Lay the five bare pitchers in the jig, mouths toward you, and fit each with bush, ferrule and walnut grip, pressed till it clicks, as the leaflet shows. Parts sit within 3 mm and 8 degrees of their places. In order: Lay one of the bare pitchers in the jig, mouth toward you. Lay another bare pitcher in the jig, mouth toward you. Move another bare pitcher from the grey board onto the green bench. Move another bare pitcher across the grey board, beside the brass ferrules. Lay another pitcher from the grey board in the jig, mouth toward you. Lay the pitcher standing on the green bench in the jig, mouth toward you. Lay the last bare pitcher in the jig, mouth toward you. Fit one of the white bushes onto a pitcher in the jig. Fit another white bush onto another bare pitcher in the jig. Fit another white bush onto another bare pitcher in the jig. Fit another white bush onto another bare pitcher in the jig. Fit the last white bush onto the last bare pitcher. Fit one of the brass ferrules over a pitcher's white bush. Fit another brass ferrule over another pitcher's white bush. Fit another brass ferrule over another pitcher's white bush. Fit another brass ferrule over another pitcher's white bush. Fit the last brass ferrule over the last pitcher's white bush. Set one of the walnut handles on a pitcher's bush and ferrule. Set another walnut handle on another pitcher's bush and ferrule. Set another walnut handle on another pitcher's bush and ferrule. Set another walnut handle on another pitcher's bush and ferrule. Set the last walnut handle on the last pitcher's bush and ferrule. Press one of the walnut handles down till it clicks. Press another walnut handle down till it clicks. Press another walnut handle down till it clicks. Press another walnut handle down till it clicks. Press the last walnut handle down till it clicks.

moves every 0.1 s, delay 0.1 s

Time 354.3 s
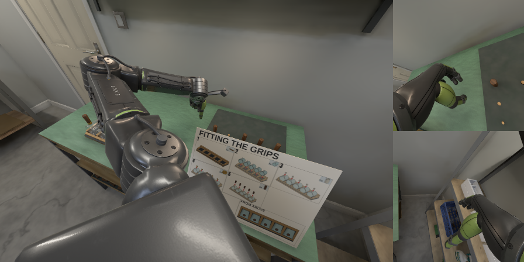C546 R631529238500600500591500542096t515488623i521606624m504606625r487607622l472604602e596518161 L512619395499600499496499400036t515478625i524428626m506428626r490460566l479461559e441548349 E566546

L544516500501514499500
L529524499501510500500
L515529499501505500500
L505524499
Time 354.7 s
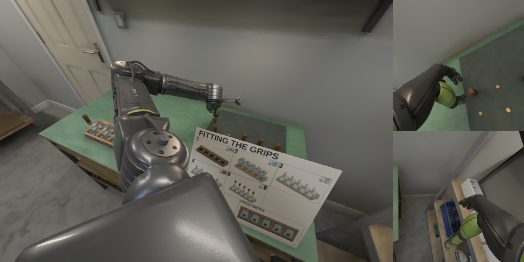C546 R631529238500600499591500542096t515488623i521606624m504606625r487607622l472604602e596518161 L526629395499600500480500402036t515478625i524428626m506428626r490460566l479461559e451554355 E566546

L501516499
L499508499500500499500
L499503499
hold
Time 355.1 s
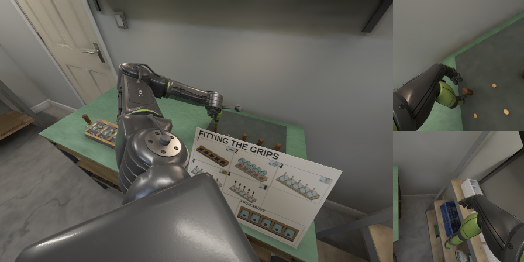C546 R631529237500600500591500542096t515488623i521606624m504606625r487607622l472604602e596518161 L527634395500600500480500402036t515478625i524428626m506428626r490460566l479461559e453555355 E566546

hold
hold
L499499498
hold
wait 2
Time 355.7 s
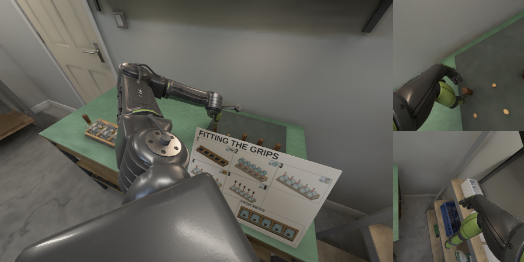C546 R631529238500600500591500542096t515488623i521606624m504606625r487607622l472604602e596518161 L526635395500600500480500402036t515478625i524428626m506428626r490460566l479461559e453555355 E566546

hold
hold
L498499499
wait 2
L499506498
L499514498
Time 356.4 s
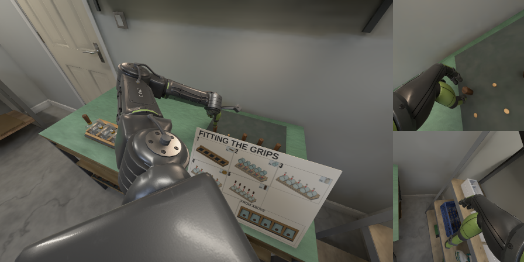C546 R631529238500600500591500542096t515488623i521606624m504606625r487607622l472604602e596518161 L526635395500600500480500402036t515478625i524428626m506428626r490460566l479461559e453555355 E566546

L500516498
L500514499
L499512499
L499508498
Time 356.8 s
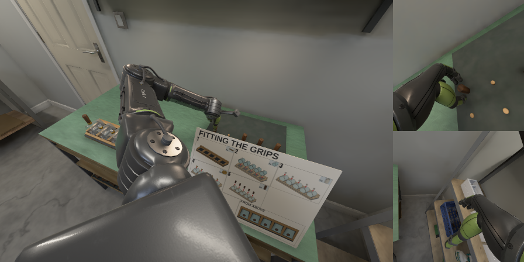C546 R631529238500600500591500542096t515488623i521606624m504606625r487607622l472604602e596518161 L526642395500600500480500402036t515478625i524428626m506428626r490460566l479461559e455557356 E566546

L499504498
hold
hold
Lt500494500i500506500m500506500
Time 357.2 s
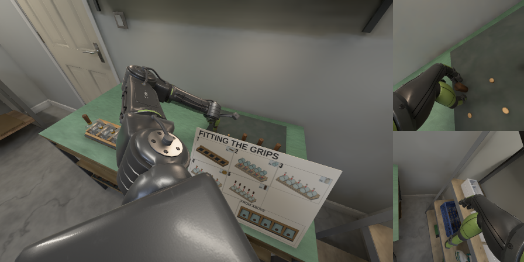C546 R631529238500600500591500542096t515488623i521606624m504606625r487607622l472604602e596518161 L526645394500600500480500402036t515478625i524428626m506428626r490460566l479461559e456557356 E566546

hold
Lt500494500i500506500m500506500
Lt500495500i500506500m500506500
Lt500495500i500506500m500506500
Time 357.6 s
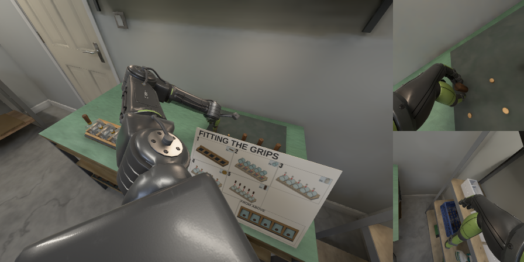C546 R631529237500600500591500542096t515488623i521606624m504606625r487607622l472604602e596518161 L526645394500600500480500402021t515471625i524435626m506435626r490460566l479461559e456557356 E566546

Lt500495500i500506500m500506500
Lt500497500m500506500
Lt500500499i499501499m500506499
Lt501493498i499504498m500502498
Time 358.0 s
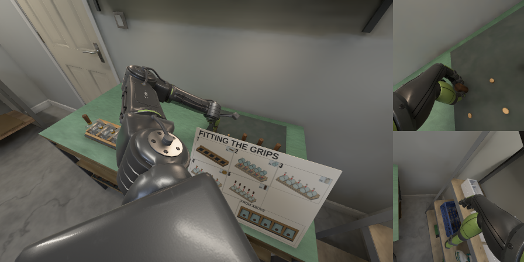C546 R631529238500600500591500542096t515488623i521606624m504606625r487607622l472604602e596518161 L526644394500600500480500402015t515470625i524439626m506441626r490460566l479461559e456557356 E566546

Lt501485496i499507498m500504497r500500498l500500498
Lt501483495i499508498m500504497r500500497l501500497
L500498499m500506498r500500497
Lt502486496r500500497l501499497
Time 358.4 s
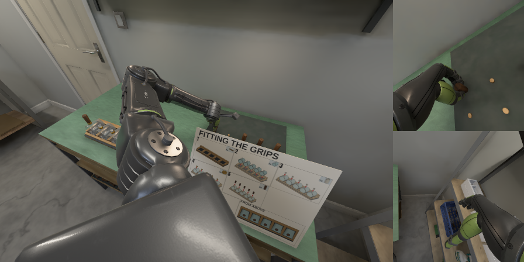C546 R631529238500600500591500542096t515488623i521606624m504606625r487607622l472604602e596518161 L526644394500600500480500402013t514467624i525439626m506441625r490460563l479461557e456557356 E566546

Lm500507497r500500497
Lr500500497l500500498
L499497499t502487496r500500497l500500498
L499489499
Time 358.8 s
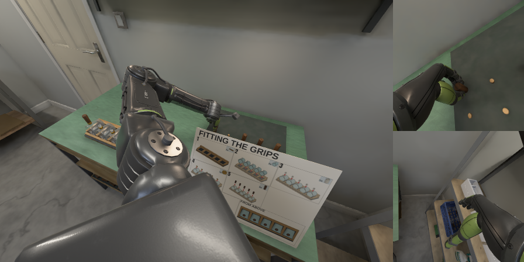C546 R631529238500600500591500542096t515488623i521606624m504606625r487607622l472604602e596518161 L526644394500600500480500402013t515468624i525439626m507441625r490460560l479460554e455557356 E566546

L500480499m499506497r500499497l500499498
L500473498
L499468498t502488497
L495459498500498500500m500505498r500499499l500499499
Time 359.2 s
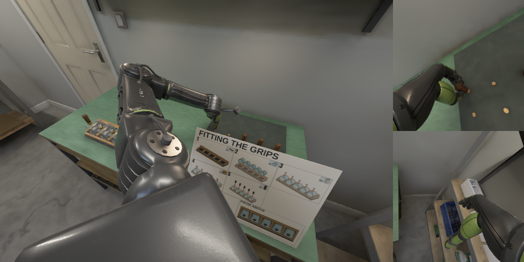C546 R631529237500600499591500542096t515488623i521606624m504606625r487607622l472604602e596518161 L526634394500600500480500402013t515468624i525439626m506441625r490459557l479459552e452554355 E566546

L488453498500495500500
L470464496500489500500e474489487
L452480495500482500500t502485495i498509497r499499499e469490482
L443490495499477500500t502484495i498510497m500506498
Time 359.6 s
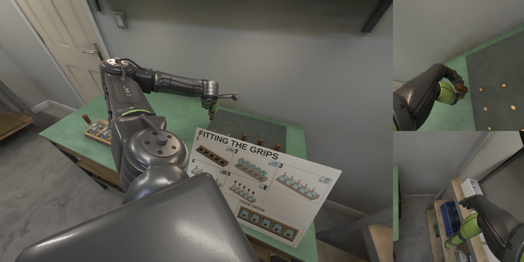C546 R631529238500600500591500542096t515488623i521606624m504606625r487607622l472604602e596518161 L513619393501600501497501400013t515468625i525439626m506441625r490458556l478459551e441549349 E566546

L440494494499476500500t503483494m500507497r500499499
L440495494500476501500t503484495
L441495494500476501500
L442495494499476500500
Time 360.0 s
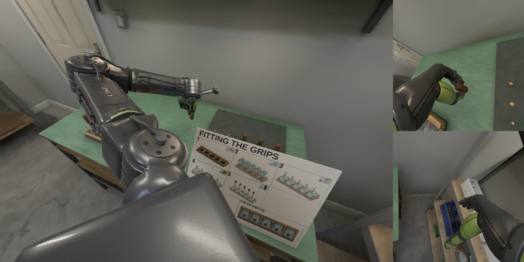C546 R631529238500600500591500542096t515488623i521606624m504606625r487607622l472604602e596519161 L487617391500600500533500406012t515467624i525439626m506441625r490457556l478458551e429543339 E566546

L441494494499476500500t502487496i497510497m500506498e478491474
L441494494500476500500t502489497i497509497m500504498e480492474
L440495494500476501500e481493474
L441494494500477501500
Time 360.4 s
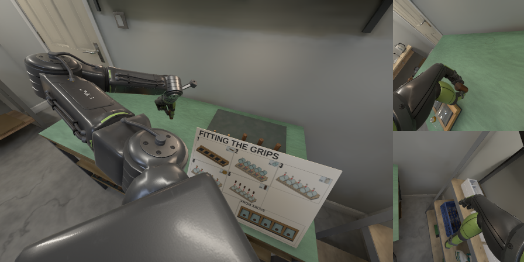C546 R631529238500600500591500542096t515488623i521606624m504606625r487607622l472604602e596518161 L461615389500600500565500424013t515468625i524439626m506441625r490457556l478458551e420539327 E566546

L442494494499477500500
L441494494499476500500
L442495495500476501500
L442495495500476501500e492499484
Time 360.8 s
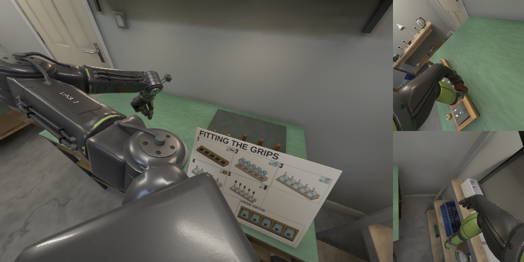C546 R631529238500600500591500542096t515488623i521606624m504606625r487607622l472604602e597518161 L435612387500600500588500452013t515468625i524439626m506441625r490457556l478458551e415536317 E566546

L441494494500476500500
L442494494500477500500
L442494494500477501500
L443495494500476501500t501487496
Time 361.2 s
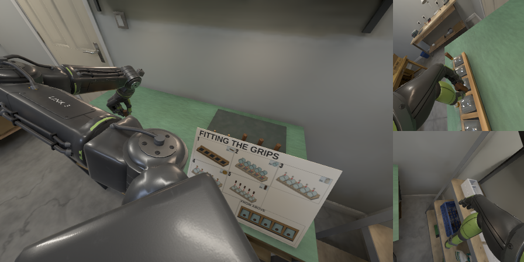C546 R631529238500600500591500542096t515488623i521606624m504606625r487607622l472604602e597518161 L409610384500600500599500487013t515468625i524439626m506441625r490457556l478458551e413536312 E566546

L444494495500477500500
L449495495500479500500t502486496m500505498
L455495495500482501500t502484495i498510497m500506498
L463496496500485501500
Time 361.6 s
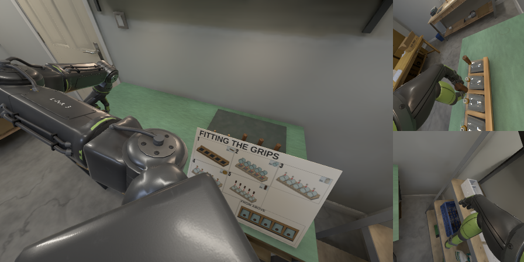C546 R631529238500600500591500542096t515488623i521606624m504606625r487607622l472604602e597518161 L386608382501600500598499519013t515468625i524439626m506441625r490457556l478458551e413538313 E566546

L472498497500488501500t502488496i499508497m500504498
L484502498500493501500
L493505499500497500500
L498505500500499500500
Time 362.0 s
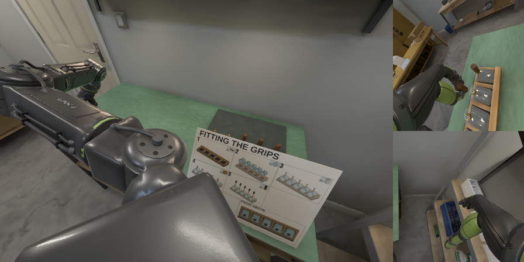C546 R632529238500600500591500542096t515488623i521606624m504606625r487607622l472604602e597518161 L377610381501600500595499531013t515468624i525439626m506441625r490457556l478458551e413541316 E566546

L500502500
L501500499
hold
hold
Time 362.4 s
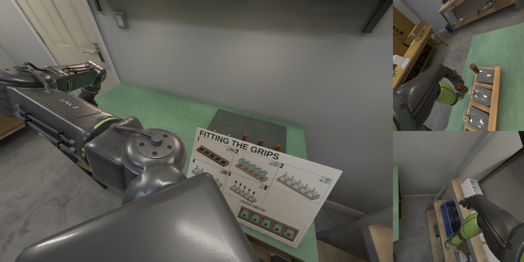C546 R632529237500600500591500542096t515488623i521606624m504606625r487607622l472604602e597519161 L377611381500600500595500531013t515468624i525439626m506441625r490457556l478458551e413541316 E566546

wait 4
L502499500
hold
hold
hold
L502501500497500502500
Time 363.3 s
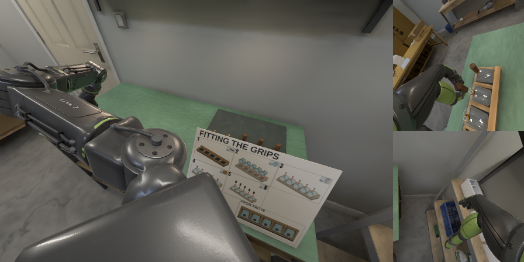C546 R632529237500600500591500542096t515488623i521606624m504606625r487607622l472604602e597518161 L377611382500600500595500531013t515468624i525439626m506441625r490457556l478458551e414541316 E566546

L504504502494500505500
L505506504493500506500
L505506505492500507500
L504507504493500506500
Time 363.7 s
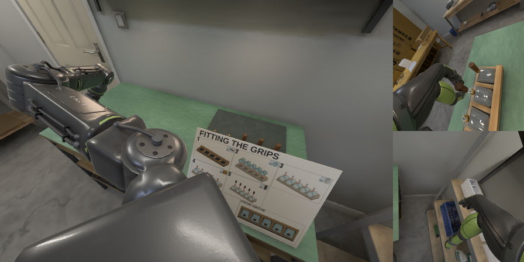C546 R631529238500600500591500542096t515488623i521606624m504606625r487607622l472604602e597518161 L379614383492599489594511531013t515468624i525439626m506441625r490457556l478458551e417543324 E566546

L503507502495500504500
L502507500
L501507499
hold
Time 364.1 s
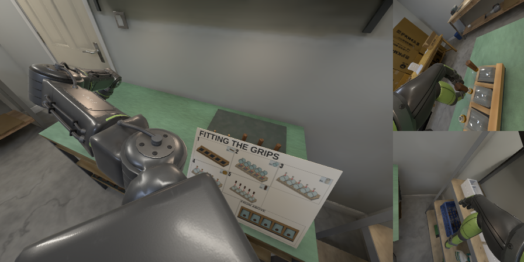C546 R632529237500600500591500542096t515488623i521606624m504606625r487607622l472604602e597519161 L379618383489598485594516530013t515468624i525439626m506441625r490457556l478458551e420545328 E566546

hold
hold
hold
L501499499
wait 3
L500500500
L500502500
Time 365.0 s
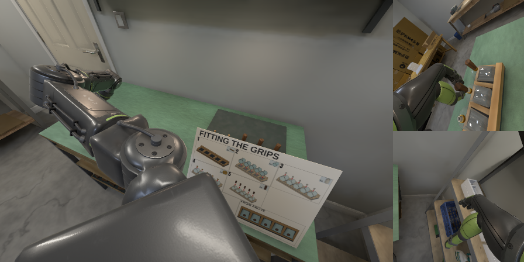C546 R632529237500600500591500542096t515488623i521606624m504606625r487607622l472604602e597518161 L379618383489598485594515530013t515468624i525439626m506441625r490457556l478458551e420546328 E566546

L500503500t503489497i498509497m499504499
L499503499
L499502497501500500500
L498501495504500499500
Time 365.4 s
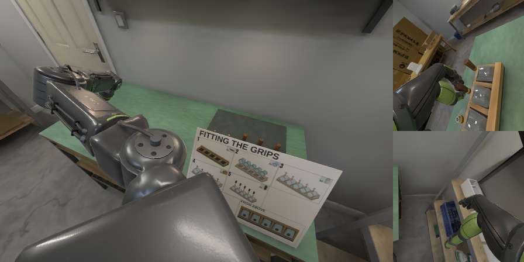C546 R632529237500600500591500542096t515488623i521606624m504606625r487607622l472604602e597518161 L379620383489598485594515530013t516468624i525439626m506442625r490457556l478458551e420546328 E566546

L498500494506500497500
L498500494507500495500t502487497
L499501496508500495500
L499501497509500495500
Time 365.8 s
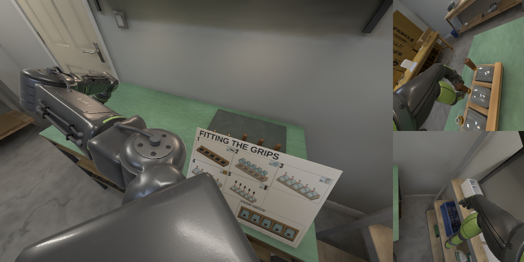C546 R632529237500600500591500542096t515488623i521606624m504606625r487607622l472604602e597519161 L378621382494600494595508531012t515468625i525439626m505442625r490457556l478458551e415546321 E566546

L500500498507500496500
L500500499504500498500t502486496i497510497
L501501500502500499500
Lt502486495
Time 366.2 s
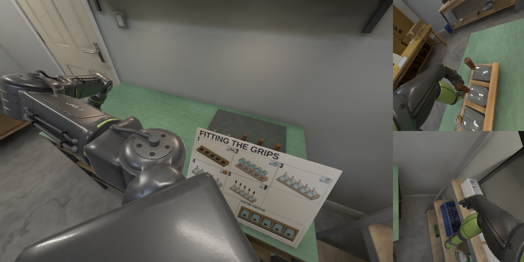C546 R632529238500600500591500542096t515488623i521606624m504606625r487607622l472604602e597518161 L378622382499600503595500532012t515467625i524439626m505442625r490457556l478458551e414546318 E566546

L501500499i498511496
hold
hold
Lt502489497i498509498
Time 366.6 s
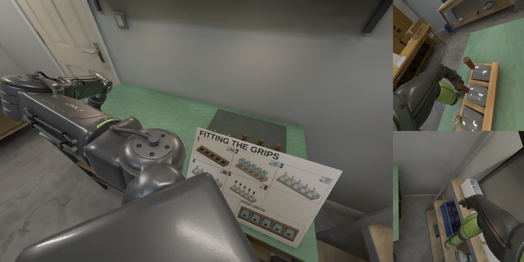C546 R631529238500600500591500542096t515488623i521606624m504606625r487607622l472604602e597518161 L378622382499600503595500532012t515467624i525439626m505442625r490457556l478458551e413546318 E566546

Lt501496499i499503499m500501499
Lt500501500i500499500m500499500
Lt500503500i500497500m500497500
Lt500505500i500495500m500495500
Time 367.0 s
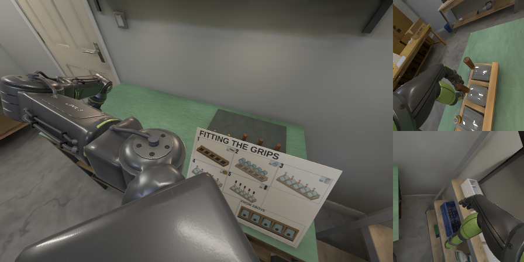C546 R631529238500600500591500542096t515488623i521606624m504606625r487607622l472604602e597518161 L378622382499600503595500532015t515469624i525438626m505441625r490457556l478458551e413546318 E566546

Lt500511500i500489499m500486500r500502503l501502502
Lt500508500i499491499m500489500r500502506l501502505
Li499495500m501493500r500501505l500501504
Lr500500503l500501503
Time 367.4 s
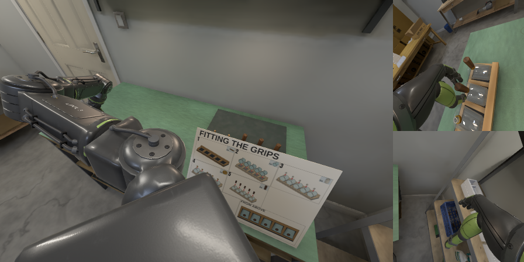C546 R632529238500600500591500542096t515488623i521606624m504606625r487607622l472604602e597518161 L378622382499600503595500532035t515478624i524428625m505428625r490459560l479460554e413546318 E566546

Li500501500r500500502l500500502
Lr500500502
Lr500500502l500500502
Lr500500502
Lr500500502l500500502
Lr500500502
L501497499
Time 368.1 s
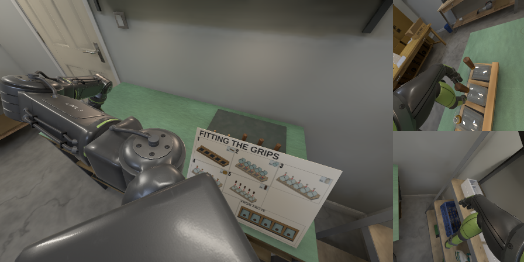C546 R632529237500600500591500542096t515488623i521606624m504606625r487607622l472604602e597519161 L378622382499600503595500532036t515479624i524428625m506428625r490459565l478461559e413546318 E566546

L501490499l501500501
L501481499
L501473499
L504470499500501499500
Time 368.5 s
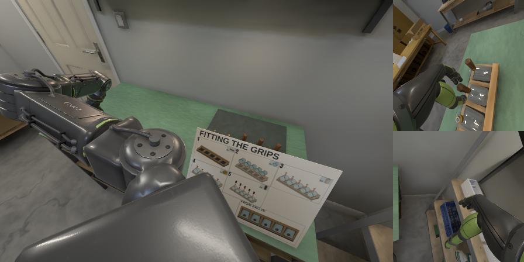C546 R632529237500600500591500542096t515488623i521606624m504606625r487607622l472604602e597518161 L378617382499600503595500532036t515479624i524428625m506428625r490459566l479461560e413542316 E566546

L521479499499507494500
L540491499498513489500e495497487
L552498499498517486500
L557501499498519484500
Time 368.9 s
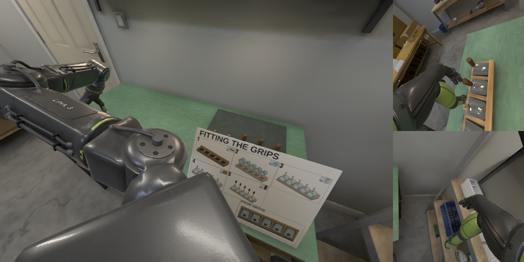C546 R632529237500600500591500542096t515488623i521606624m504606625r487607622l472604602e597518161 L390610382510599501598490519036t515479624i524428625m506428625r490459566l479461560e411540311 E566546

L558502498498519484500
L558503499498519484500
L558503499499519485500
L559502499500519486500
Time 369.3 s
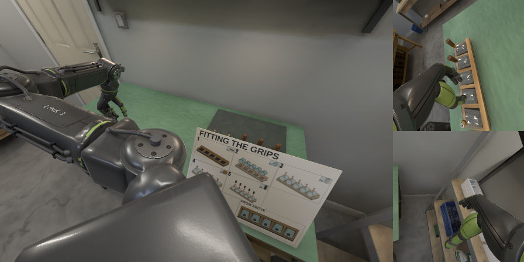C546 R631529238500600500591500542096t515488623i521606624m504606625r487607622l472604602e597518161 L416611381532594492594467491036t515479624i524428625m506428625r490459566l479461560e410542309 E566546

L559502498501518487500
L559502498503518488500e500516505
L559502498505518489500
L560502498506517490500
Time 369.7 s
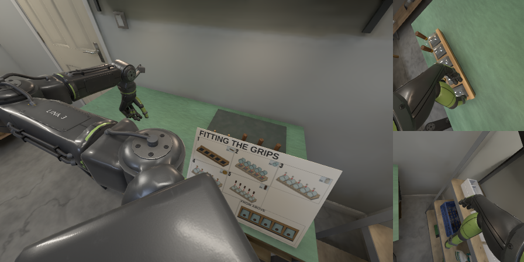C546 R631529238500600500591500542096t515488623i521606624m504606625r487607622l472604602e597518161 L443613381546587483580451465036t515479624i524428625m506428625r490459566l479461560e410548311 E566546

L559502497507516491500
L559501497508516492500
L560501497509517494500e508511518
L560502497509517495500e510511521
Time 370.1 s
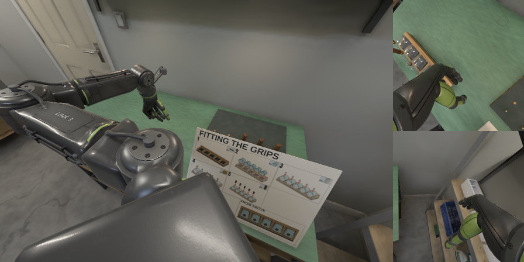C546 R631529238500600500591500542096t515488623i521606624m504606625r487607622l472604602e597518161 L469614380551583480562448441036t515479624i524428625m506428625r490459566l479461560e412552317 E566546

L559502497509517496500e512508524
L559502496510517497500e515505527
L560501496510517498500e520503532
L561501496511517498500e524503534
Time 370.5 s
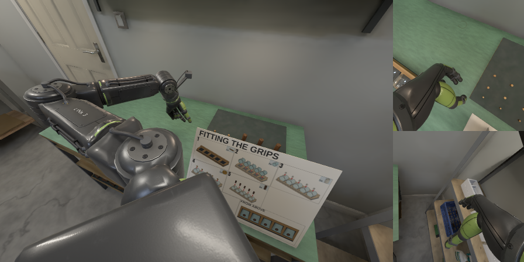C546 R631529238500600500591500542096t515488623i521606624m504606625r487607622l472604602e596519161 L496616379550584478540455420036t515479624i524428625m506428625r490459566l479461560e420554329 E566546

Re501501501 L560501496511517499500e529503534
L560501495511517501500e535503535
L561500495512517502500
L561500494512518504500
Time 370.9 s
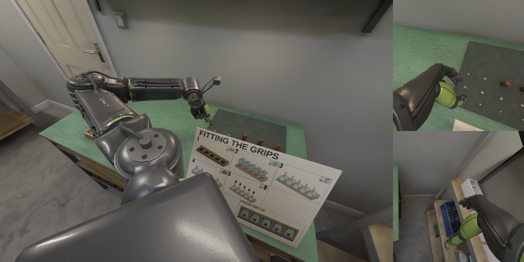C546 R631529238500600500591500542096t515488623i521606624m504606625r487607622l472604602e597519161 L522617377544587479517469406036t515479624i524428625m506428625r490459566l479461560e435555345 E566546

L560501493511518507500
L560500492511519510500
L560500491511519511500
L561500489511519511500
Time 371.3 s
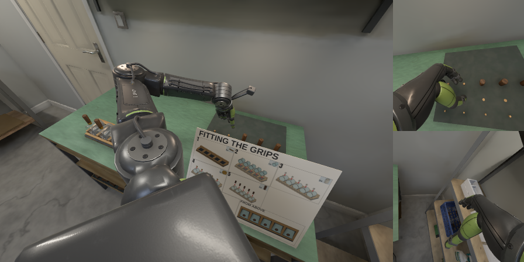C546 R631529238500600499591500542096t515488623i521606624m504606625r487607622l472604602e596519161 L549618375527595484491486401036t515479624i524428625m506428625r490459566l479461560e461555358 E566546

L558501488511519511500
L555501488511518511500e565497506
L547508489509515510500
L538516490508512507500
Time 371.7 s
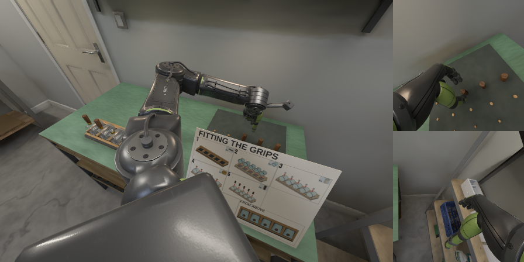C546 R631529237500600499591500542096t515488623i521606624m504606625r487607622l472604602e596519161 L573620371507600494465497406036t515479624i524428625m506428625r490459566l479461560e489555361 E566546

L523526493505508504500
L510529497502504502500
L502524499
L499515499
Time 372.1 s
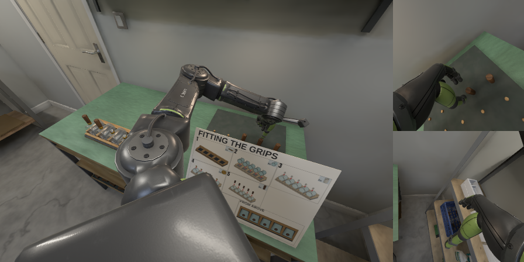C546 R631529237500600500591500542096t515488623i521606624m504606625r487607622l472604602e596519161 L582632369499600499455499411036t515479624i524428625m506428625r490459566l479461560e498559360 E566546

L499507499
L499503499
L499501499501500500500
hold
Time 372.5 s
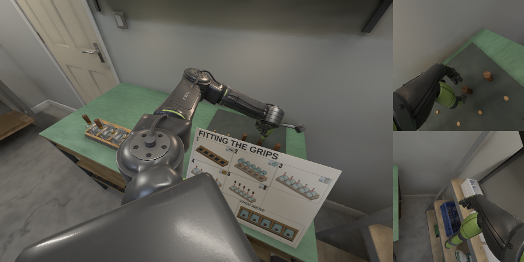C546 R631529237500600500591500542096t515488623i521606624m504606625r487607622l472604602e596519161 L582635369500600500456500410036t515479624i524428625m506428625r490459566l479461560e499561360 E566546

hold
hold
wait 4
L498498500
hold
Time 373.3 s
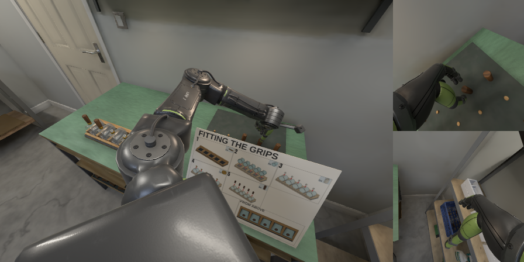C546 R631529237500600500591500542096t515488623i521606624m504606625r487607622l472604602e596519161 L582635369500600500456500410036t515479624i524428625m506428625r490459566l479461560e499561360 E566546

hold
hold
L500507499
L500514500
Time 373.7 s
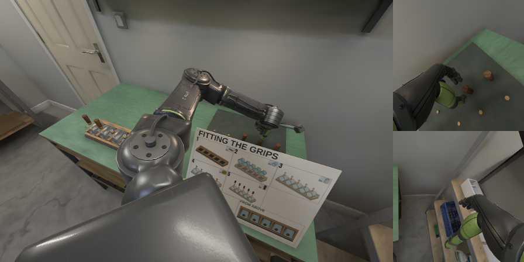C546 R631529237500600500591500542096t515488623i521606624m504606625r487607622l472604602e596519161 L582636370500600500455500410036t515479624i524428625m506428625r490459566l479461560e499561360 E566546

L499516501
L499514501
L499512500
L500509499e504500499
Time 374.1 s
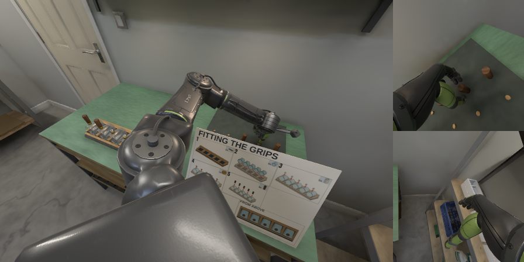C546 R631529237500600500591500542096t515488623i521606624m504606625r487607622l472604602e596519161 L581643370500600500455500410036t515479624i524428625m506428625r490459566l479461560e500564359 E566546

Re499497500 Le504499499
hold
hold
Lt500495500i500505500m500505500
